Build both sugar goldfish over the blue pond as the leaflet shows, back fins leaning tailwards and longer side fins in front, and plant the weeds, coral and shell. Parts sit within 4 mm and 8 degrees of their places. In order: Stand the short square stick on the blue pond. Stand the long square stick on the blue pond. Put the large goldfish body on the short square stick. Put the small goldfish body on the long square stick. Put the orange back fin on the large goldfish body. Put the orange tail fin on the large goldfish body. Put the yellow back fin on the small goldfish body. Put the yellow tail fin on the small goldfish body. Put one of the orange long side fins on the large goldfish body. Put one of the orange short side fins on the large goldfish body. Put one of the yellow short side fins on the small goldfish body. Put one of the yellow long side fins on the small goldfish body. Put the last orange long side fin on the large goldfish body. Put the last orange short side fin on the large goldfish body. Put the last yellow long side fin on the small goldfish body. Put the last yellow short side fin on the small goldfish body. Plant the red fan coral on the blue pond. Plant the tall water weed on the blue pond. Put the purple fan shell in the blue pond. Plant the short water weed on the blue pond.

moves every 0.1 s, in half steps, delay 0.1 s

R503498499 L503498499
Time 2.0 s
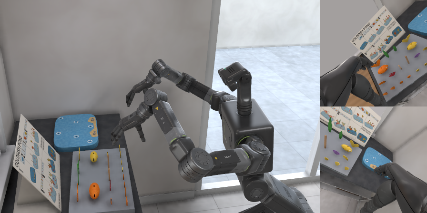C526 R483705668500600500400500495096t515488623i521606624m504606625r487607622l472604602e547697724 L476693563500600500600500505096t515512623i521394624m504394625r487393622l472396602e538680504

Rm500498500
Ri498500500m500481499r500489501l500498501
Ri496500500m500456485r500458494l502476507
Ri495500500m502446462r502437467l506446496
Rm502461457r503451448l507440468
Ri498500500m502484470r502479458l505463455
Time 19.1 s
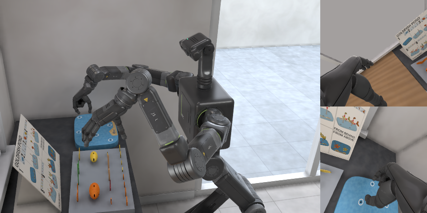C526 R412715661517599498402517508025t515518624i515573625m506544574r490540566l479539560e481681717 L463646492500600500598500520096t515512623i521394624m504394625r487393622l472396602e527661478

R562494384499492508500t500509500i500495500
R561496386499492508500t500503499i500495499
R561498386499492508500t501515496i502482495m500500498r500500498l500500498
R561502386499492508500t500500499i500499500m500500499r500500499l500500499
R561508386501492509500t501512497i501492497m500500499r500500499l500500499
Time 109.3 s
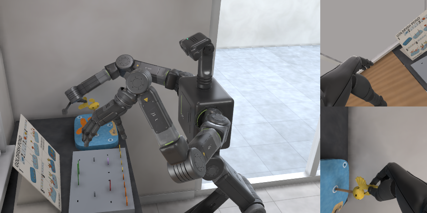C526 R403721706547563561428488568000t515539624i517552626m506545563r490543556l478542551e464661691 L463646492500600500598500520096t515512623i521394624m504394625r487393622l472396602e527661478

R507508509
R510506508
hold
hold
hold
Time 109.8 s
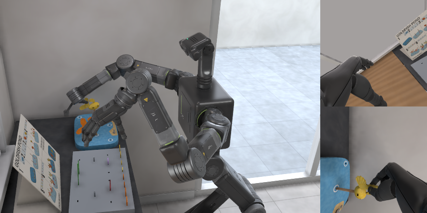C526 R404723707547563561428488568000t516539624i517552626m506545563r490543556l478542551e465662692 L463646492500600500598500520096t515512623i521394624m504394625r487393622l472396602e527661478

hold
R501500503
Rt501506498i501494498
R503500503t501500500i500499500
Rt500499500i500501500
Rt500498500i500501500
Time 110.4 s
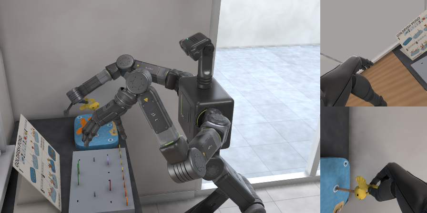C526 R404723707547563561428488568000t516538624i517553626m506545563r490543556l478542551e465662692 L463646492500600500598500520096t515512623i521394624m504394625r487393622l472396602e527661478

R503500503t500498500i500502500
Rt500498500i499505500
Rt500492500i498515499m500499504r500499504l500499503
Rt500491500i498518498m500498507
R498492495t500495500i499511499m500497505r500498506l501498506
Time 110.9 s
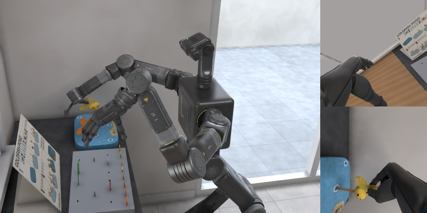C526 R404723708548563561428488568006t515531624i516559626m506544565r490542558l478541553e465662693 L463646492500600500598500520096t515512623i521394624m504394625r487393622l472396602e527661478

R488480485t500501500i500502500m500500505r500500504
R476468472497500501500m500501505r500501503l500500503
R469460462497502503500i500497500m500501504r500500502l500500502
R471464443491506507500
R480480419481510517500m500500501r500499501
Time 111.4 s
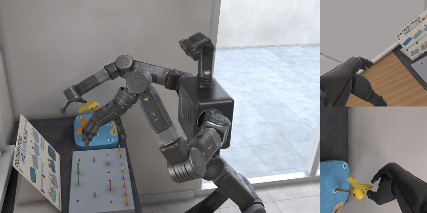C526 R400719703547564560428489569010t515529624i516565625m507543573r490542564l478540558e463661688 L463646492500600500598500520096t515512623i521394624m504394625r487393622l472396602e527661478

R491496399472516524500m500500501r500499501l501500501
R498506389468520531500
R504508385466524531500r500499501
R508508384464526530500r500500501
R513506384463528527500
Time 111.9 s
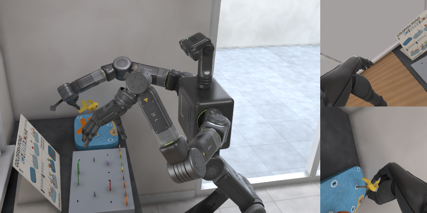C526 R397719676538585536442492581009t515530624i515564625m507543574r490540565l479539559e460661677 L463646492500600500598500520096t515512623i521394624m504394625r487393622l472396602e527661478

R517502385464530524500
R521500385466532520500
R526498384466534518500
R529498385468538514500
R533498387468540512500e496492463
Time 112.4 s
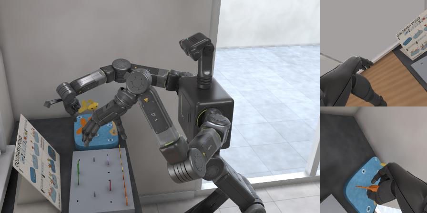C526 R401720646526597501465508593009t515530624i515564625m507543574r490540566l479539559e459661671 L463647492500600500598500520096t515512623i521394624m504394625r487393622l472396602e527661478

R538498390471540509500e498488463
R543496390472542507500
R549498390474544502500
R550498392475546498500
R556500394476548496500
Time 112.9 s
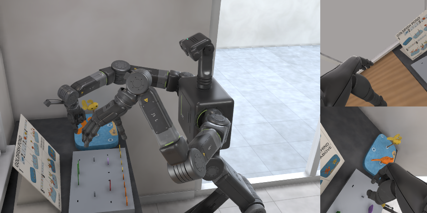C526 R409720621517595475493527596009t515530624i515564625m507543574r490540566l479539559e459660664 L463647492500600500598500520096t515512623i521394624m504394625r487393622l472396602e527661478

R560500396477548492500
R563498397481548489500
R567500398484550486500
R571498400486552485500
R576500404488552481500
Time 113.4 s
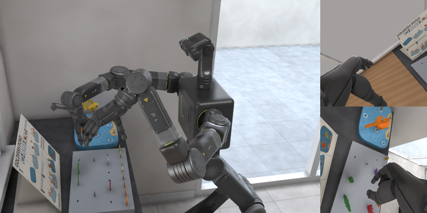C526 R424720592507588453537541583009t515530624i515564625m507543574r490540566l479539559e458665654 L463647492500600500598500520096t515512623i521394624m504394625r487393622l472396602e527661478

R579498407491552478500
R583500408493552472500
R586506411496550469500
R586518416499548468500e507528462
R589532421504546465500
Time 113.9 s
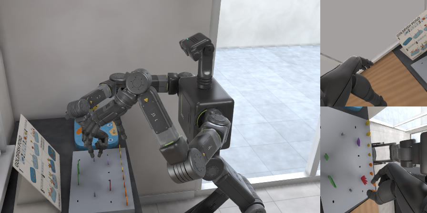C526 R444721569504584446575533557009t515530624i515564625m507543574r490540566l479539559e459671645 L463646492500600500598500520096t515512623i521394624m504394625r487393622l472396602e527661478

R586544428505544466500
R584556434508542465500
R583564438508540465500
R577568442508536465500
R572568447507532467500
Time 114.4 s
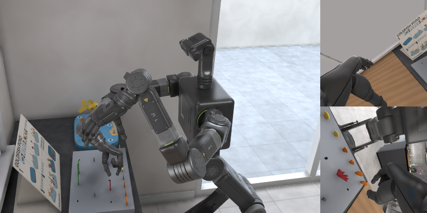C526 R464733552509586450596506528009t515530624i515564625m507543574r490540566l479539559e463684637 L463647492500600500598500520096t515512623i521394624m504394625r487393622l472396602e527661478

R555560458507524475500
R535552472505516485500e522550474
R517534487
R508516496499502497500
hold
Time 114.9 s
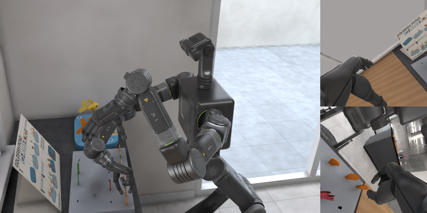C526 R474746544515586452599490513009t515530624i515564625m507543574r490540566l479539559e467694632 L463647492500600500598500520096t515512623i521394624m504394625r487393622l472396602e527661478

hold
hold
R504514499t500503500i500498500
R506532496t499505500i500496500
R508540494498498499500i500495500
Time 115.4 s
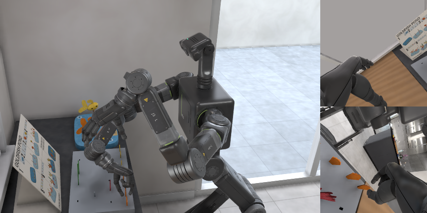C526 R474748543516586451599489513007t515531624i515563625m507543574r490540566l479539559e467694632 L463646492500600500598500520096t515512623i521394624m504394625r487393622l472396602e527661478

R504532495t500505500i501495500
R503518499t500504500i500495500
Rt500504500i500495500
Rt500505500i501495500
Rt500505500i501495500
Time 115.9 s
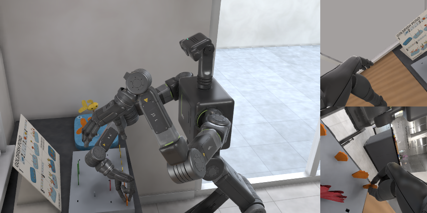C526 R475753542517586451598489514000t515538625i516555626m507543574r490540566l479539559e469698629 L463647492500600500598500520096t515512623i521394624m504394625r487393622l472396602e527661478

Rt500501499i500498499
Rt501505498i501494497m500500499r500500499l500500499
R502494501t502509496i502490495m500500497r500500497l500500497
R502490501t502514495i502491496
R501476503m500500497r500500497l501500497
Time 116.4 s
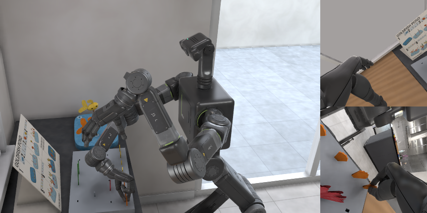C526 R475753542517586451598489514000t515539624i517552626m507543572r490540564l479539558e469698629 L463647492500600500598500520096t515512623i521394624m504394625r487393622l472396602e527661478

R501462504499502502500t501513496i501488496m500500497r500500497
R500442513502506505500m500500497l501501498
R496426524505510510500i502487495m500500497r500500497l500501498
R491410544511516517500
R487402561514524522500t502512496m500500497r500501497l500500498
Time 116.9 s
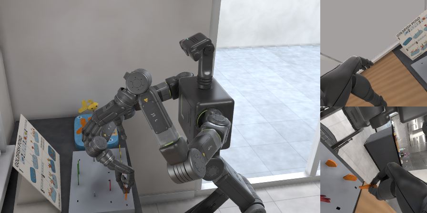C526 R473739546508588453600495508000t515540624i516553626m507543567r490540559l479540554e463689637 L463647492500600500598500520096t515512623i521394624m504394625r487393622l472396602e527661478

R483410581516528527500
R477426596515530529500m500500497r500501498l500501498
R473448609517530529500
R471466615516530527500
R470484617517528525500m500501499r500501499l500501499
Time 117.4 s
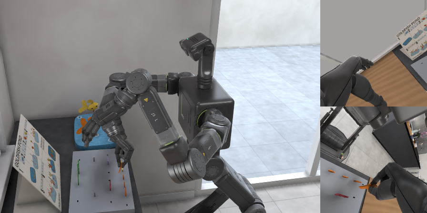C526 R467724566480592465598516486000t515540624i516553626m507544564r490541557l478541552e458672656 L463646492500600500598500520096t515512623i521394624m504394625r487393622l472396602e527661478

R469492619517528525500
R467498618516528527500
R467498618516528527500
R467500618517526525500
R467500620517526525500e532462583
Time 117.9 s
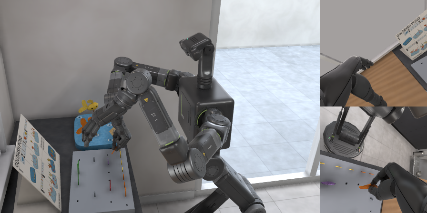C526 R458723594454588484586539468000t515540624i516553626m507545563r490542556l478542551e461660680 L463647492500600500598500520096t515512623i521394624m504394625r487393622l472396602e527661478

R465500619516528527500
R465500619516528527500
R466502617515528524500
R465502619517528525500
R465506619516528527500
